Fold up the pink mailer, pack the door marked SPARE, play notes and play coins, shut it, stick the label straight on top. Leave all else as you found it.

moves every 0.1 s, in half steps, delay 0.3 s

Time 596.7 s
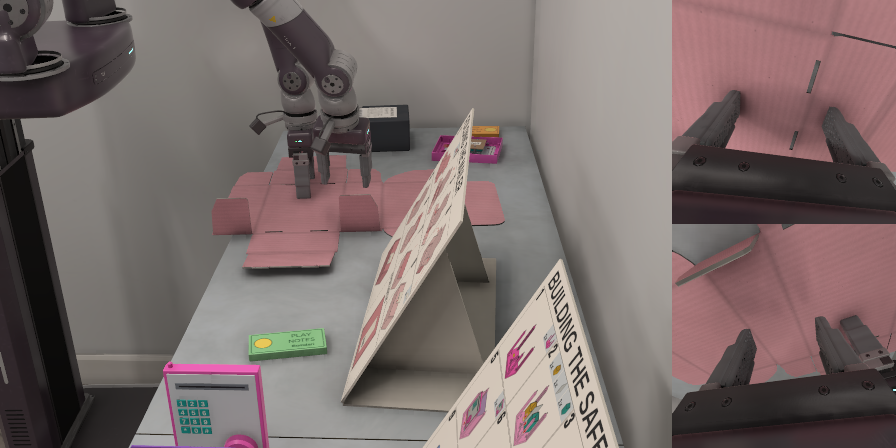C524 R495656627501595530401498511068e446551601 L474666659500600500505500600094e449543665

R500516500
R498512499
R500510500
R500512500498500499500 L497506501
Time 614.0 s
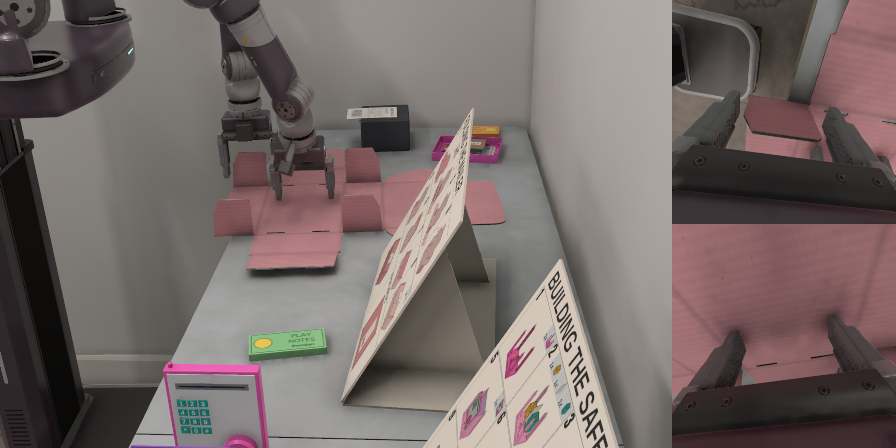C524 R474665646501595532400499506094e439551615 L447660666500600501600500496094e439533667

L510484499
L516480498
L518478498
L524476497
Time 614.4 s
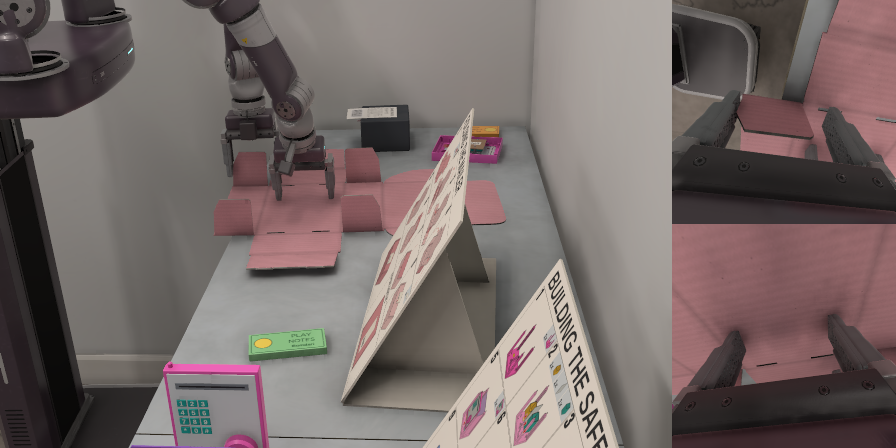C524 R474665646501595532400499506094e439551615 L448658666499600501600501496094e440531667

L531472496
L540472498
L547472497
L554476495
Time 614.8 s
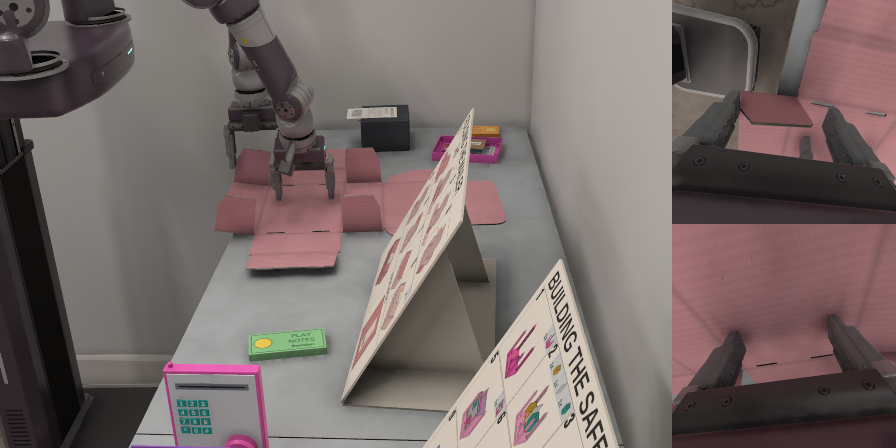C524 R474665646501595532400499506094e439551615 L451653666499600501600501496094e444525667

L558480492e499492509
L565486492e498498511
L567490493496500502500e500508514
L574496489e508512513
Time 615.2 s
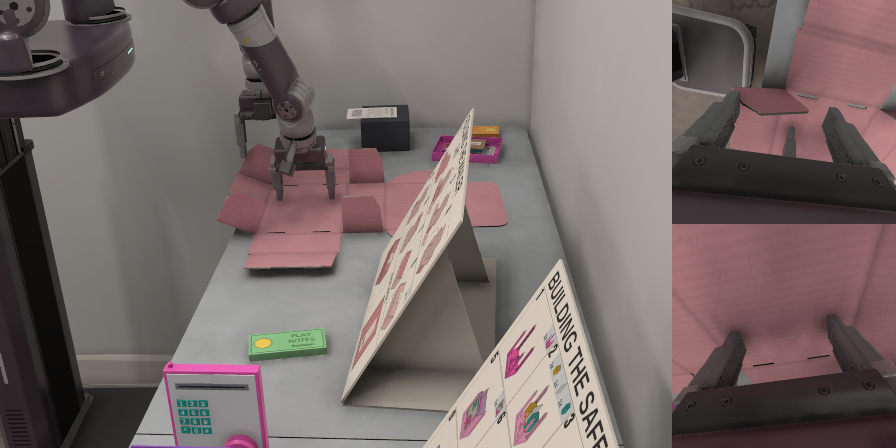C524 R474665646501595532400499506094e439551615 L458648666500600502600500496094e448521667

L557510494e510522507
L545516496
L535518497
L520516499
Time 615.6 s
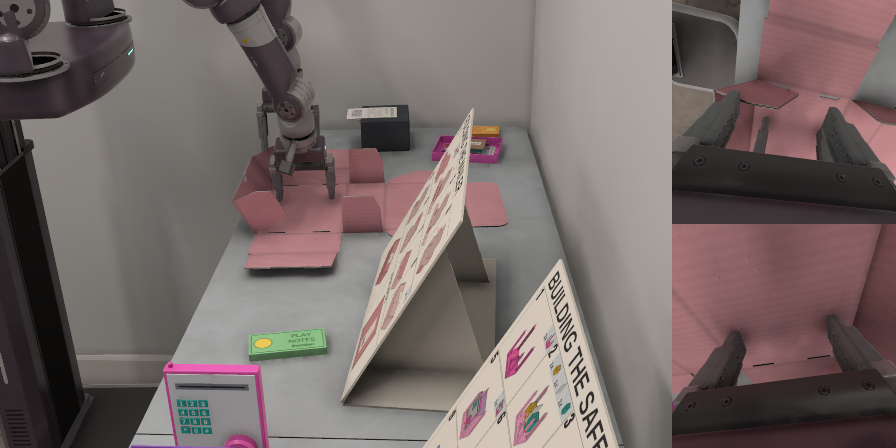C524 R474665646501595532400499506094e439551615 L470646665497600500600503496094e449523669

L504510501
L482496502
L463482502
L454476501
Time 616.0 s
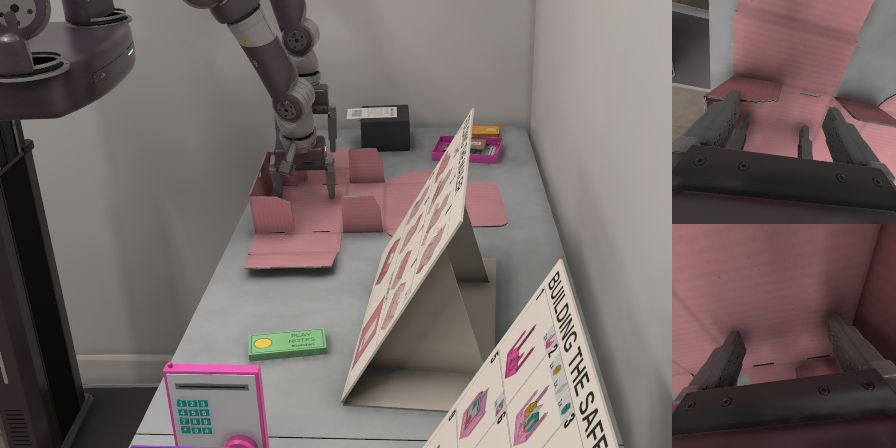C524 R474665646501595532400499506094e439551615 L476647664498600500600502496094e450526669

R496510499 L452476500
R496498499 L450482500
R501484496498500499492 L446486498
R528480475499498497500 L446490484
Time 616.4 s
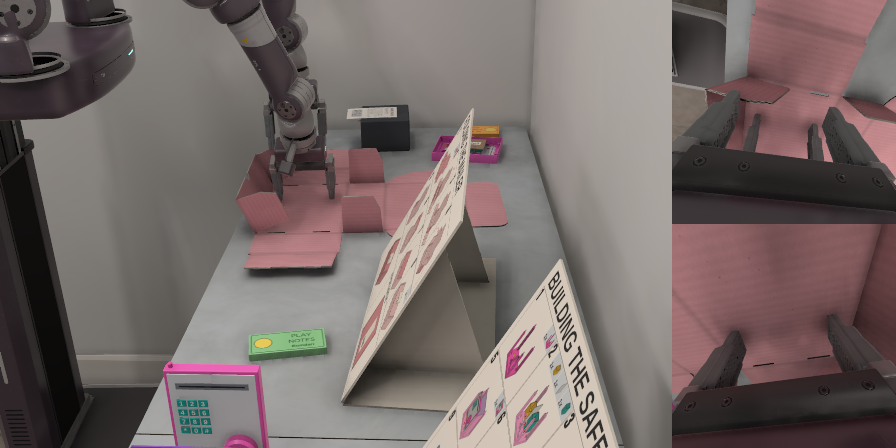C524 R474665646501595532400499506094e439551615 L468643665500600500600500496094e446519669

R559484450501498498488 L448498466500500500496
R571494436500498500500 L455506449
R573498436500498500493 L461512436502500501493
R566502443 L464518424
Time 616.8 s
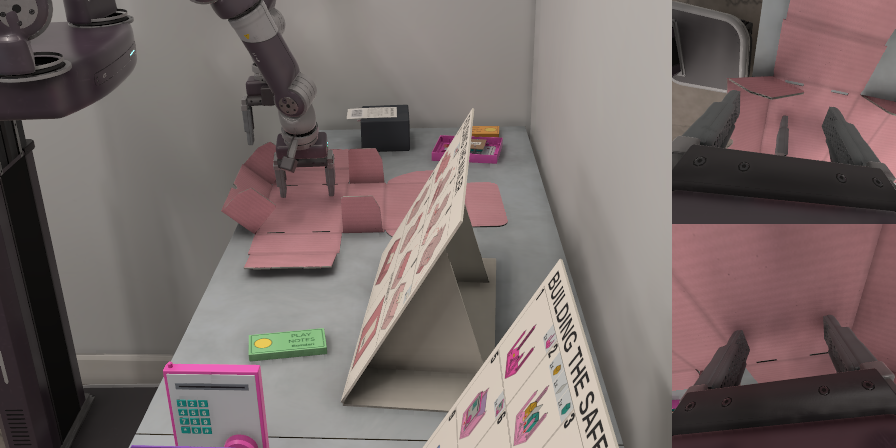C524 R478662643501595531400500505077e441550611 L458641662500600500600500496094e443515664

R552508453 L465524415500500500497
R529512474 L464528412
R508514491 L467528416
R499510502 L479518448
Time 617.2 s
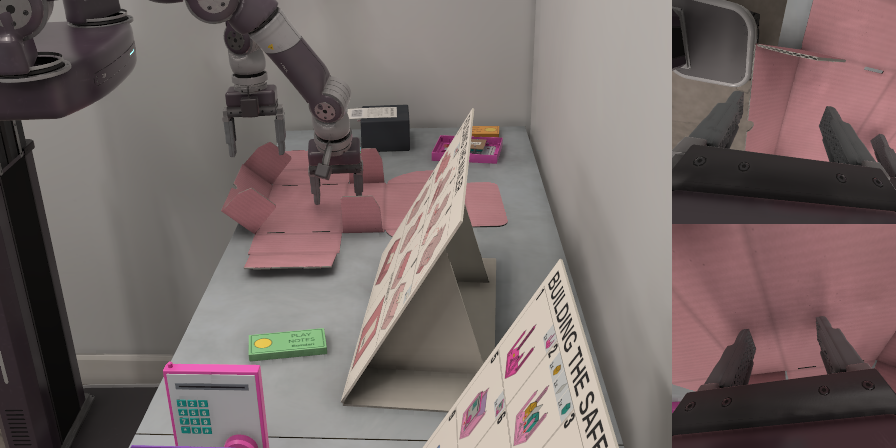C524 R493662630500595532400499504070e446559602 L450644648500600500600500496084e439518650

R498508503 L490506482
R498508503498500499500
R498510503
hold
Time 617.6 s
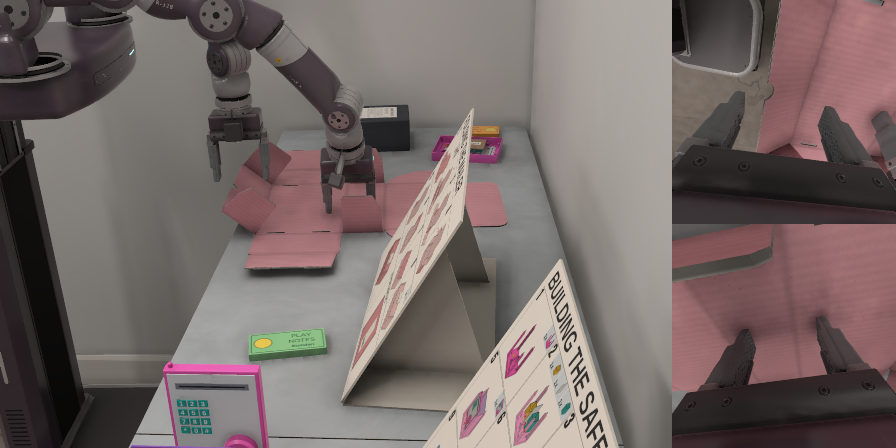C524 R496665628501595532400499504071e446562601 L445649634500600500600500496084e435522640

hold
hold
hold
L501500503
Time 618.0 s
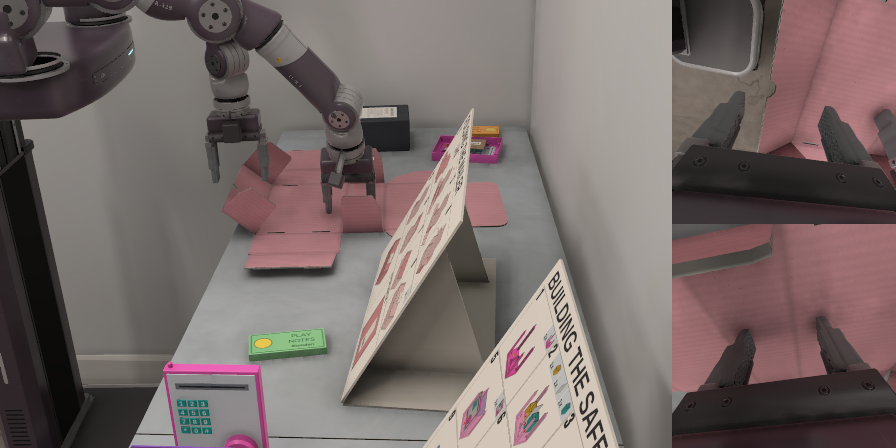C524 R496665628501595531400499504070e446562601 L445649634500600500600500496084e435523640

hold
hold
L499498502
hold
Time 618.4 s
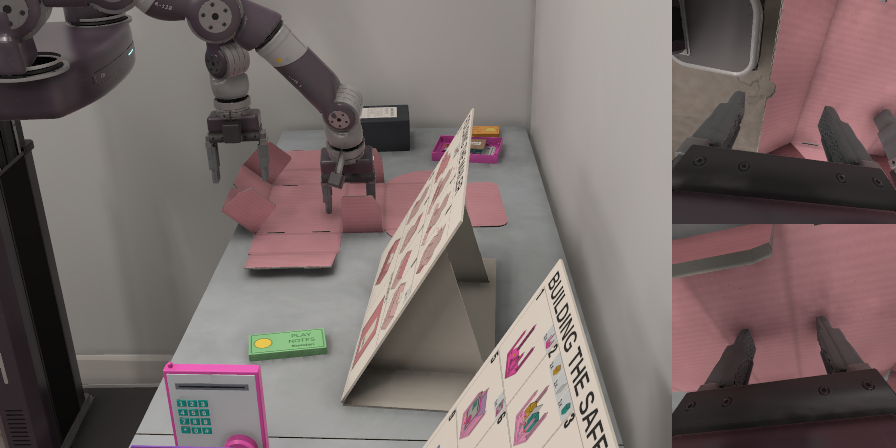C524 R496665628501595531400499504070e446562601 L445649634500600500600500496084e435523640

hold
L508524503500502500494
L514548504500506500500
L509556504
L503552502
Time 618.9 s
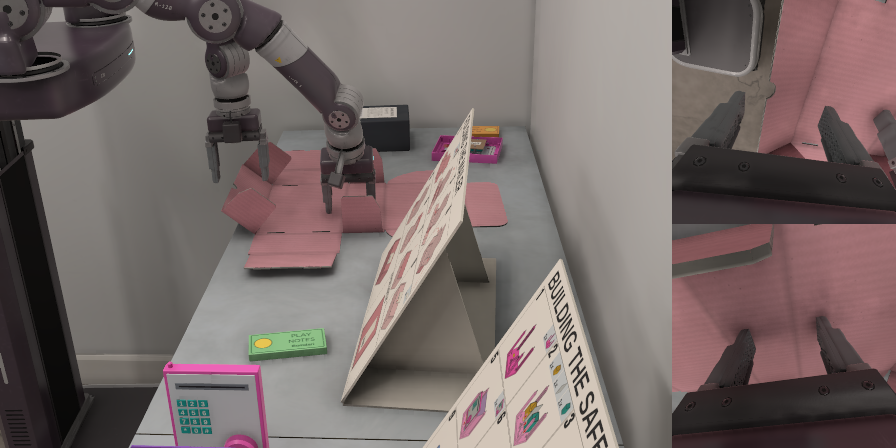C524 R496665628501595531400499504070e446562601 L445651634500600500600500496078e436525640

L507540500
L516524498
L520498499
L524476499498500499500
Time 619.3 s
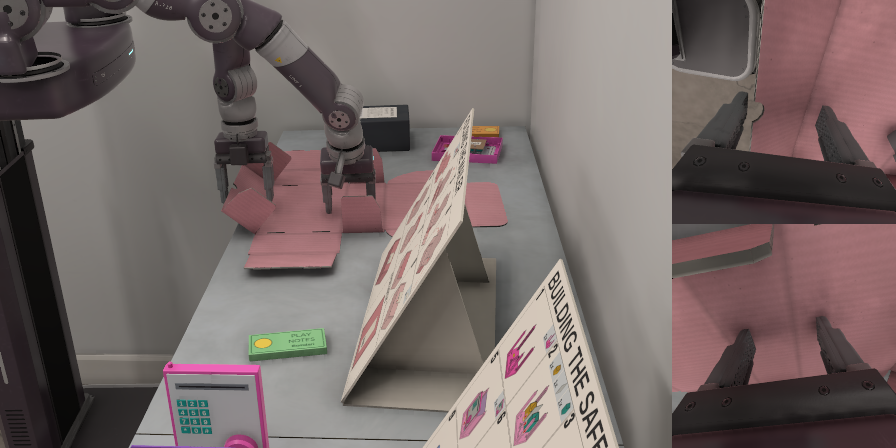C524 R496665628501595531400499504070e446562601 L447662634500600500600500494078e440535639

L533466498496500495500
L537468498494500491497
L540472498491500485500
L542478499489498483500
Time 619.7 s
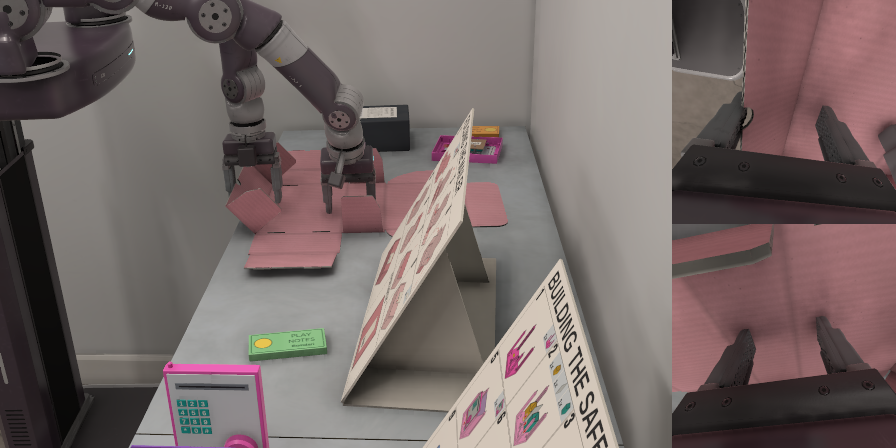C524 R496665628501595531400499504070e446562601 L452659634501600499600499494078e441533641

L539488499492498487500
L532498499496500492500
R496510502 L519518500499500497500
L507536500504500505500
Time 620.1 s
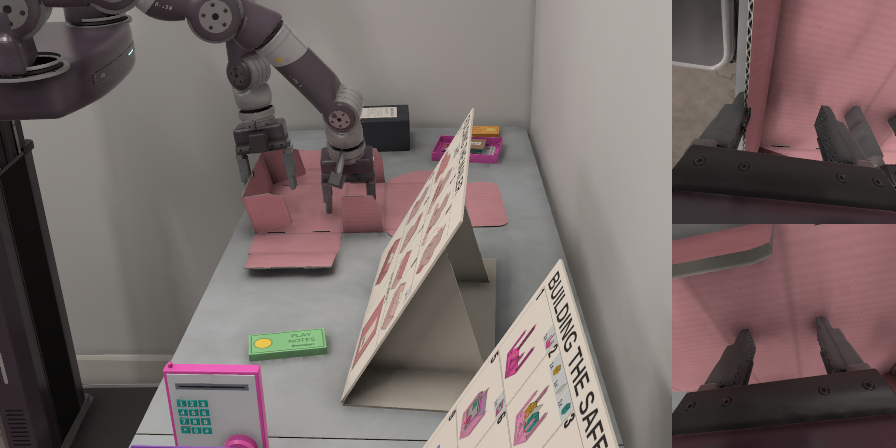C524 R496665628501595531400499504070e446562601 L461655634511599493599488495076e441530645

L503540499507500512500
L502538501511500517500
L502532501509500515500
L502526501507500512500
